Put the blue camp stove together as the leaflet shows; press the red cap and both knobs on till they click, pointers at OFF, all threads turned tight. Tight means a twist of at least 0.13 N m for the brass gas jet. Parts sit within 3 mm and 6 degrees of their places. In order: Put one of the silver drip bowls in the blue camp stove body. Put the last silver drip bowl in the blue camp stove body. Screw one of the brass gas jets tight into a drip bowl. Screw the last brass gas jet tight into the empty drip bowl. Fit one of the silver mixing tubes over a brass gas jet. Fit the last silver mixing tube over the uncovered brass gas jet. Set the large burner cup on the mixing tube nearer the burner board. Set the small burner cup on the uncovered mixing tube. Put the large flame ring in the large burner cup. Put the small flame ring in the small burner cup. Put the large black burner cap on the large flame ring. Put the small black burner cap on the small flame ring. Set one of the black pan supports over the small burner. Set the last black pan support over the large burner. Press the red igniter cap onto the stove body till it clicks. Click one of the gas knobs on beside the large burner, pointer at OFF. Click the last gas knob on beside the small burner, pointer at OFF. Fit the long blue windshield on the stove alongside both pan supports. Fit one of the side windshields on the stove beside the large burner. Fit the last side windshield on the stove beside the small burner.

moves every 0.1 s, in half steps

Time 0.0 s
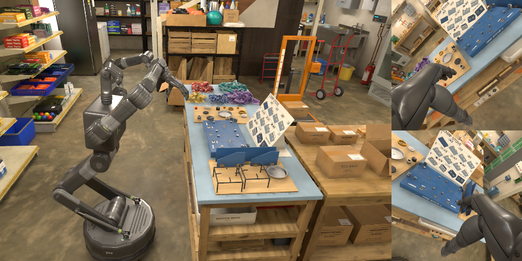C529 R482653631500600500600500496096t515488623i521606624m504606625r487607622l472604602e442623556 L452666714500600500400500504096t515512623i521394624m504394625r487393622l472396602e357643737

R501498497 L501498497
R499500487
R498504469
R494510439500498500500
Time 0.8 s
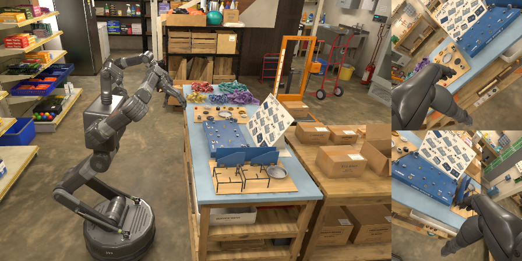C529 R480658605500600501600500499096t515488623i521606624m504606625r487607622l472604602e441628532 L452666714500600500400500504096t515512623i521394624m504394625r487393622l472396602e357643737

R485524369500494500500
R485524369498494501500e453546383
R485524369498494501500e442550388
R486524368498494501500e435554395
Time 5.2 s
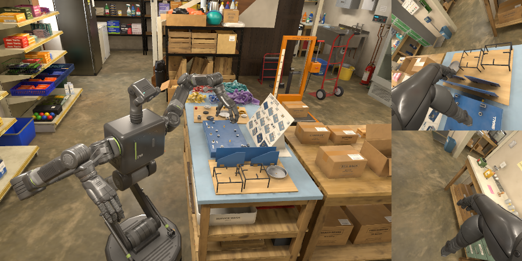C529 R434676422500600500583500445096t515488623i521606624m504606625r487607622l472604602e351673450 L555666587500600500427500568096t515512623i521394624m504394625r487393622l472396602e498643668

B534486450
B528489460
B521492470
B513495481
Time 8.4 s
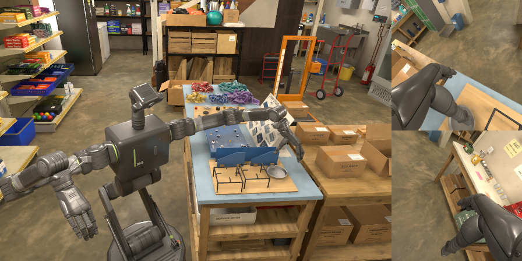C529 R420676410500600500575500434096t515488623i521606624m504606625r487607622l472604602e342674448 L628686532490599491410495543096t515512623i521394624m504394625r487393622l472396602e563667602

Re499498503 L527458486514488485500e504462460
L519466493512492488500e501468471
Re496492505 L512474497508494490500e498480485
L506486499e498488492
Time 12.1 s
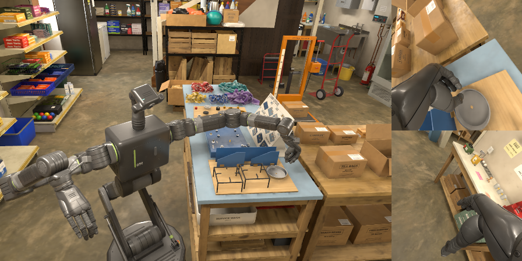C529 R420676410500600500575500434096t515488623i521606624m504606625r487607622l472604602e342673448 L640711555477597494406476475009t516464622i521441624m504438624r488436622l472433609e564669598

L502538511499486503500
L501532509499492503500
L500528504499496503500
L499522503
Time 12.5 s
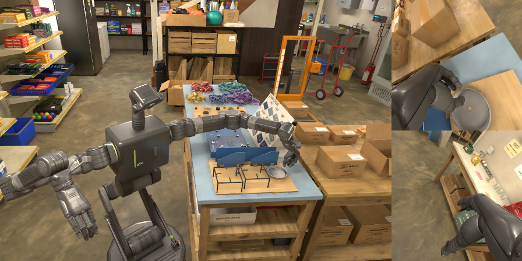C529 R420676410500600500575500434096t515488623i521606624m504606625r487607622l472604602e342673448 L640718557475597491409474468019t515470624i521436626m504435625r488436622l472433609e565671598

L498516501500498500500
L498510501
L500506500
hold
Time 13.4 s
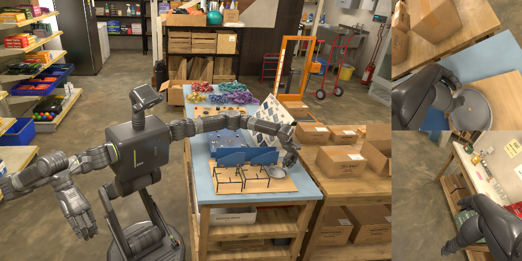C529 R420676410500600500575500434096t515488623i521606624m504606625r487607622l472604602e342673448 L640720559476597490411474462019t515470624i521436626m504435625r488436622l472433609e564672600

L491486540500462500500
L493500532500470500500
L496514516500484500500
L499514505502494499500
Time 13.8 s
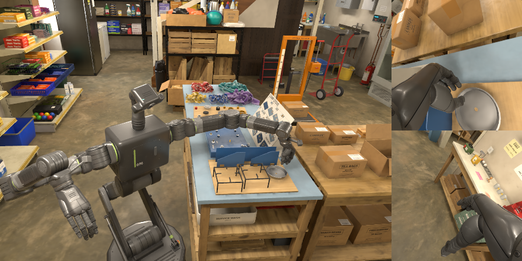C529 R420676410500600500575500434096t515488623i521606624m504606625r487607622l472604602e342673448 L639720565478597485420474446019t515470624i521436626m504435625r488436622l472433609e564673602

hold
hold
hold
L500510500
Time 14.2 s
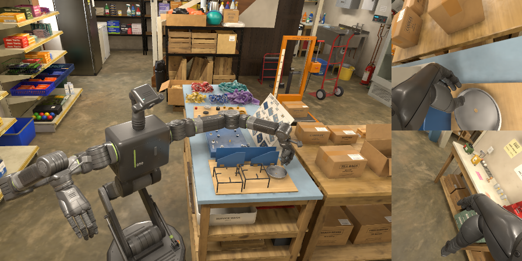C529 R420676410500600500575500434096t515488623i521606624m504606625r487607622l472604602e342673448 L639721565479597486420475445019t515470624i521436626m504435625r488436622l472433609e564673603

L499522498
L499532498
L500536500t500497500i500503500m500502500r500503500l500503500e499502503
L498530501t500495500i500506500m500504500r500505500l500505500
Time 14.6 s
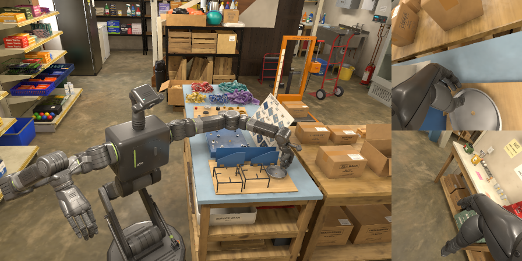C529 R420676410500600500575500434096t515488623i521606624m504606625r487607622l472604602e342673448 L639728565479597486420475445017t515469624i521438626m504436625r488437622l472434609e564674603

L498520501t500495500m500504500r500505500l501505500
L498510501t500495500i500506500m500504500r500505500l501505500
L500506500t500495500i500506500m500504500r500505500l500505500
Lt500495500i500506500m500504500r500505500l500505500
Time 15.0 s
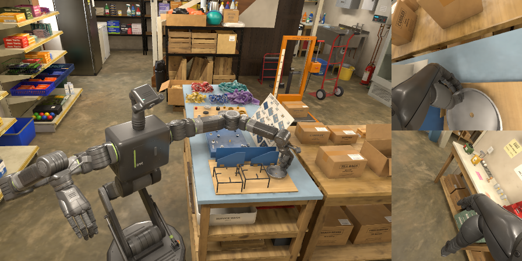C529 R420676410500600500575500434096t515488623i521606624m504606625r487607622l472604602e342673448 L639730565479597486420475445005t515463625i521445626m504442625r488443622l472441609e564674603

L499500498t500495500i500506499m500505500r500505500l500505500
Lt500495500i500502499m500505500r500505500l500505500
Lt500500499m500505500l500504500
Lt500497499i500502499m500499500r500503500l500504500
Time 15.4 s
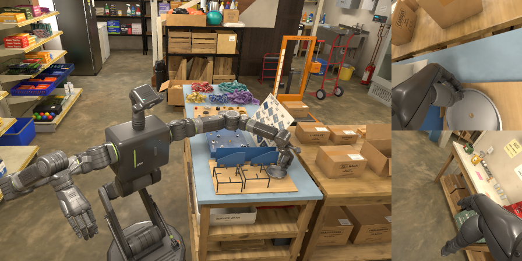C529 R420676410500600500575500434096t515488623i521606624m504606625r487607622l472604602e342673448 L639730565479597486420475445000t515461625i521446626m504446626r488449622l472446609e564675603

Lt501484494i499510497m500502498r500504500l500504500
Lt503470486i498517493m500505496
Lt505463480i498522490m501509495
Li499522489r501506497
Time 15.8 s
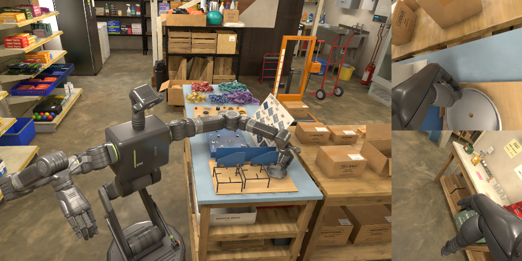C529 R420676410500600500575500434096t515488623i521606624m504606625r487607622l472604602e342673448 L639730565479597486420475445000t514458624i518447626m504446624r487451623l472450609e564675603

L498492501i502523489m501509496r501505497
L498484501t505466481
L502470487
L505460469
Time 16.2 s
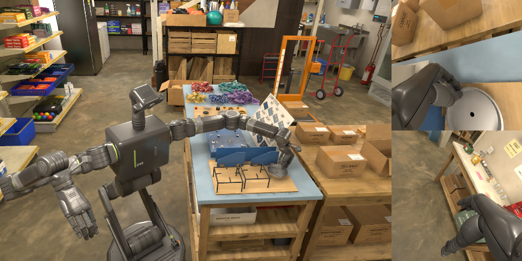C529 R420676410500600500575500434096t515488623i521606624m504606625r487607622l472604602e342673448 L640727564479597485420474445000t516458624i520447626m505447624r487453621l472450609e564674602

L508454439
L510456412
L508458388
L501460381
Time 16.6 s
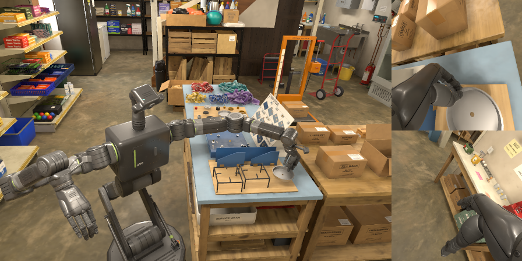C529 R420676410500600500575500434096t515488623i521606624m504606625r487607622l472604602e342673448 L642718546479597486420474445000t516458624i520447626m505447624r487453621l472450609e567671588

L487460384
L471456389e497476420
L448452405e496472454
L427448420e495470487
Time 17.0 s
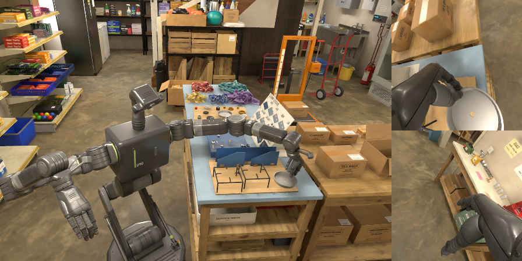C529 R420676409500600500575500434096t515488623i521606624m504606625r487607622l472604602e342673448 L635710525479597486420475445000t516458624i520447626m505447624r487453621l472450609e567666572

L408450443e497476518
L394452468498500501500e495478543
L387458491
L381460508
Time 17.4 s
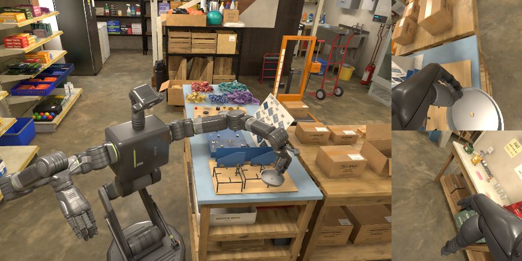C529 R420676410500600500575500434096t515488623i521606624m504606625r487607622l472604602e342673448 L614702518480597485420475445000t516458624i520447626m505447624r487453621l472450609e566662579

L387466518
L399470526
L419478525e493492539
L444484519e493488527
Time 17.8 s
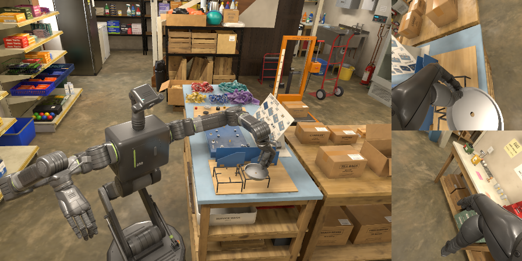C529 R420676410500600500575500434096t515488623i521606624m504606625r487607622l472604602e342673448 L596697522480597485420475445000t516458624i520447626m505447624r487453621l472450609e565661589

L468492512e494488517
Lt503466481i499524488e497492507
hold
hold
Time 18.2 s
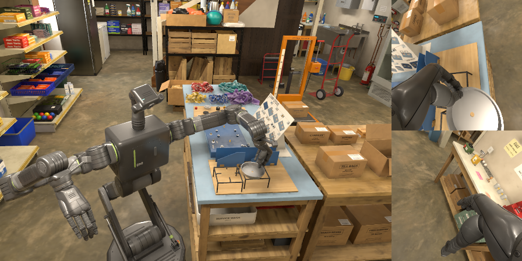C529 R420676410500600500575500434096t515488623i521606624m504606625r487607622l472604602e342673448 L593696523479597485420474445000t516458624i521447626m505447624r487453621l472450609e564659591

hold
hold
B496504504
B489511512
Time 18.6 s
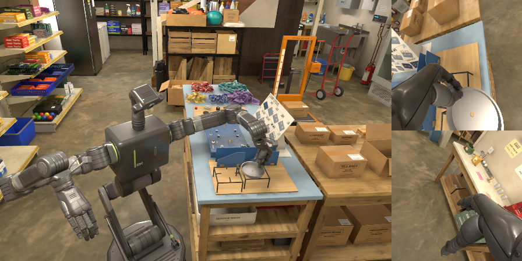C529 R421677410500600500575500434096t515488623i521606624m504606625r487607622l472604602e342673449 L593696525479597486421474444000t516458624i521447626m505447624r487453621l472450609e564659593

B482519521
B475526528
B468533535
B461539542
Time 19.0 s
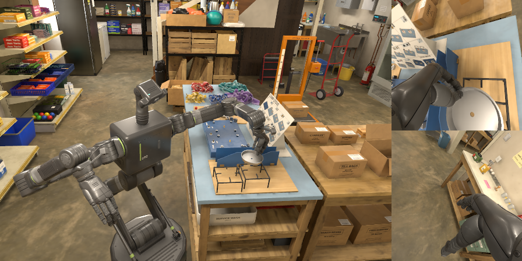C529 R436676427500600500581500442096t515488623i521606624m504606625r487607622l472604602e352673456 L597696557480597483426474437000t516458624i521447626m505447624r487453621l472450609e562659618

B457542546
B454545549
B453547551
B451548553
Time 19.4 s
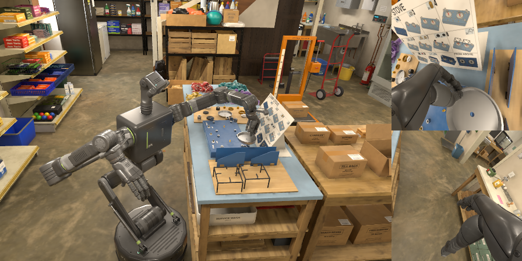C529 R456676456500600500589500454096t515488623i521606624m504606625r487607622l472604602e369673472 L595696609483597481436474427000t516458624i521447626m505447624r487453621l472450609e553659662

B453546551
B455544549
B459540545
B463536540
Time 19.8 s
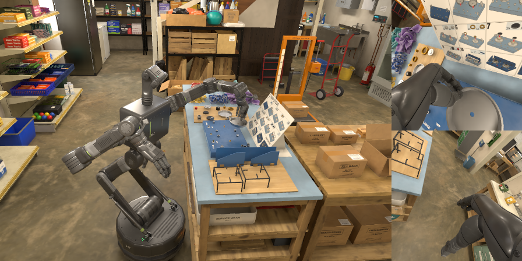C529 R471676487500600500595500467096t515488623i521606624m504606625r487607622l472604602e383673490 L587696658486596478448474419000t516458624i521447626m505447624r487453621l472450609e537659705

B469531533
B476525527
B484517519
B491509510
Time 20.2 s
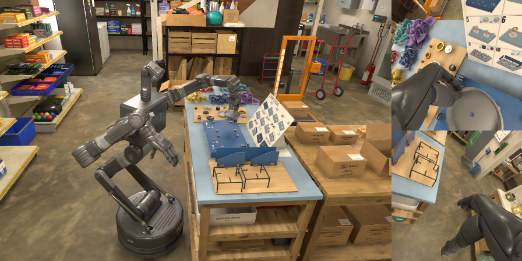C529 R476675503500600500597499474096t515488623i521606624m504606625r487607622l472604602e389673501 L580696682488596477453474415000t516458624i521447626m505447624r487453621l472450609e525659728

hold
hold
hold
hold
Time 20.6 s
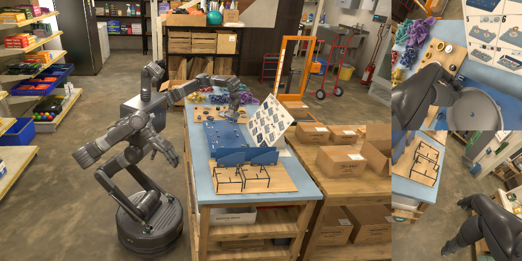C529 R477676502500600500597500474096t515488623i521606624m504606625r487607622l472604602e389673502 L580696681488597478454474415000t516458624i521447626m505447624r487453621l472450609e524659729

L499498505t503467482i498525487m500508496r501502499
hold
hold
hold
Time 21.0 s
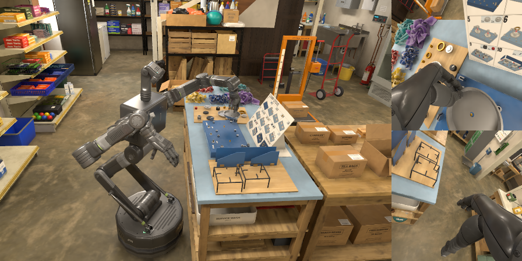C529 R477676502500600500597500474096t515488623i521606624m504606625r487607622l472604602e390673502 L580696682488597477454474415000t516458624i521447626m504447624r488452621l472450609e524659729

L501502486500504500500
L501506467500510500500
L502514433500524500500
L505520406500536500500
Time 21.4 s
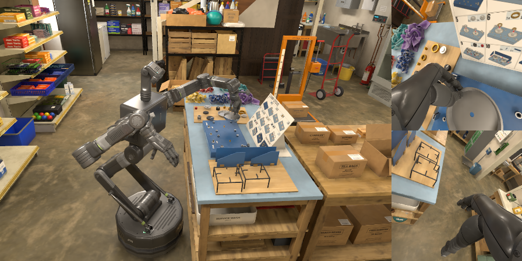C529 R477676502500600500597500474096t515488623i521606624m504606625r487607622l472604602e390673502 L580698673485597479445474421000t516458624i521447626m504447624r488452621l472450609e526659726

L505526388500550500500
L505528380500560500500e531492439
L506528378498566501500
L506526378497566499500
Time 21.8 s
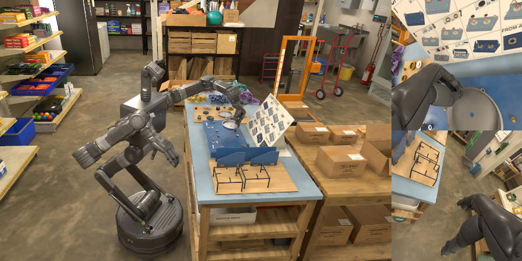C529 R477676502500600500597500474096t515488623i521606624m504606625r487607622l472604602e390673502 L582704649477597487418474449000t516458624i521447626m504447624r488452621l472450609e533658714

L505526380497564499500
L504528381497562499500
L504532393499552498500e522508428
L504534409499540498500
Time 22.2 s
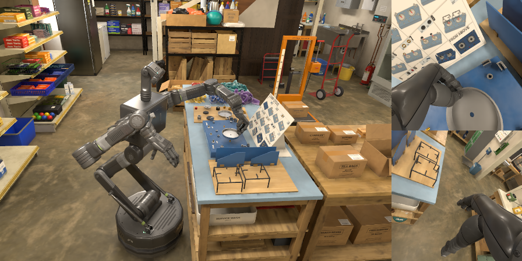C529 R477676502500600500597500474096t515488623i521606624m504606625r487607622l472604602e390673502 L582710627474597496405474484000t516458624i521447626m504447624r488452621l472450609e538660700

L503532442499524498500
L501528474497512499500
L500516496
hold
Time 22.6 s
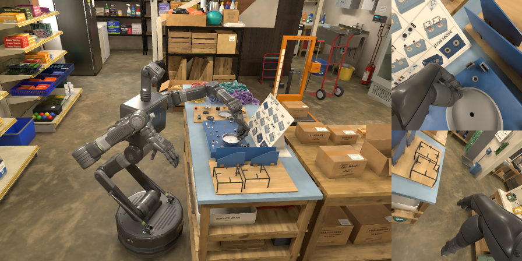C529 R477676502500600500597500474096t515488623i521606624m504606625r487607622l472604602e390673502 L583715621474597498404474492000t516458624i521447626m504447624r488452621l472450609e540662694

L499498503
hold
hold
hold
hold
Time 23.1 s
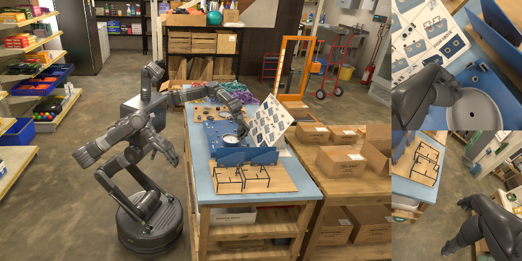C529 R477676502500600500597500474096t515488623i521606624m504606625r487607622l472604602e390673502 L583715621474597497404474492000t516458624i521447626m504447624r488452621l472450609e540662694

L500496504
L501496506
hold
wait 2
L495498510
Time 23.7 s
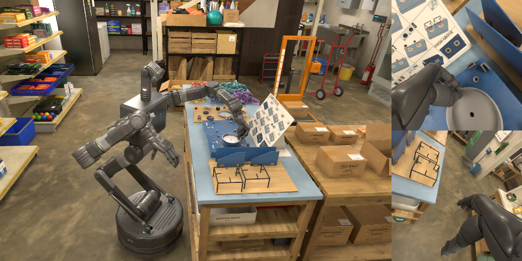C529 R477676502500600500597500474096t515488623i521606624m504606625r487607622l472604602e390673502 L583715622474597497404474492000t516458624i521447626m504447624r488452621l472450609e540662694

L492498519497500499500
L494498525496500498500
L494498522495500499500
L497498514
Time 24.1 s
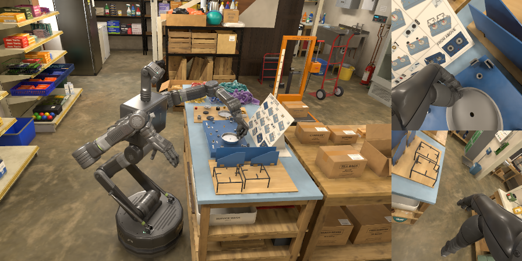C529 R477676502500600500597500474096t515488623i521606624m504606625r487607622l472604602e390673502 L582715625475597496403475493000t516458624i521447626m504447624r488452621l472450609e539663699

hold
L499498503
Lt502468483m500507497
hold
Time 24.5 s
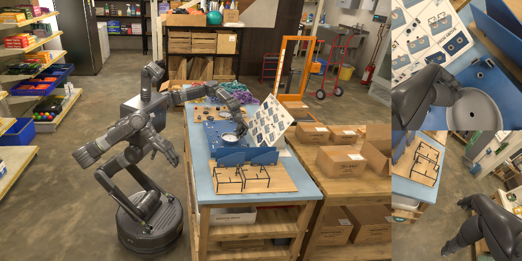C529 R477676502500600500597500474096t515488623i521606624m504606625r487607622l472604602e390673502 L582715625475597495404475493000t516458624i521447626m504447625r488452621l472450609e539663700

L499500503
L501502502
L501504502
L499504503
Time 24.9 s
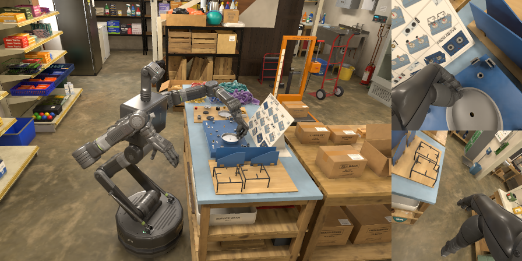C529 R477676502500600500597500474096t515488623i521606624m504606625r487607622l472604602e390673502 L582716625475597495404475493000t516458624i521447626m504447625r488452621l472450609e539663700

L499504503
L499504503
L499504503
L498504504
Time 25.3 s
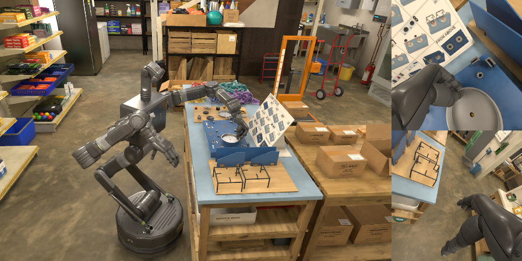C529 R477676502500600500597500474096t515488623i521606624m504606625r487607622l472604602e390673502 L582717625475597495404475493000t516458624i521447626m504447625r488452621l472450609e539664700

L498502504
L498502501
L500504500
L500504500
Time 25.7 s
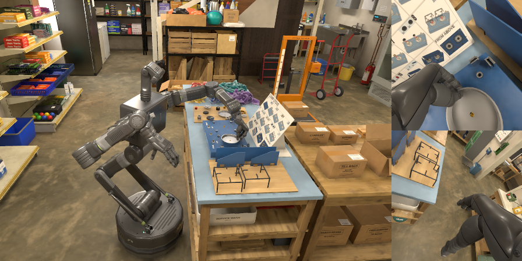C529 R477676502500600500597500474096t515488623i521606624m504606625r487607622l472604602e390673502 L582719625475597495404475493000t516458624i521447626m504447625r488452621l472450609e539665700

L499506503
L498506504
L498508504
L499508503
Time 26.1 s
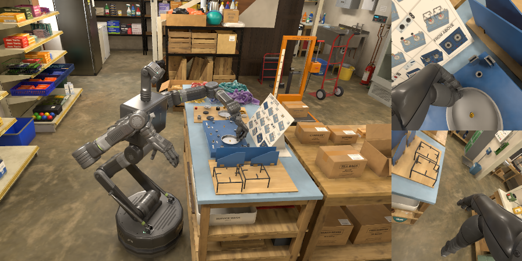C529 R477676502500600500597500474096t515488623i521606624m504606625r487607622l472604602e390673502 L582720625475597495404475493000t516458624i521447626m504447625r488452621l472450609e539665700

L499508503
L499498503
hold
hold
